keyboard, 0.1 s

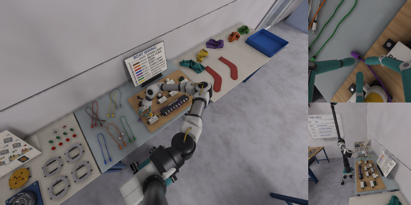R -116 1045 425, -35 89 -31, 66 46 59, 25, tips 0 -18 199, 17 9 199, -17 10 200. Base. Camera 1102, 0 89 46, 100 0 0

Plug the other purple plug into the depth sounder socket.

> x1 middle 1 -1 -1
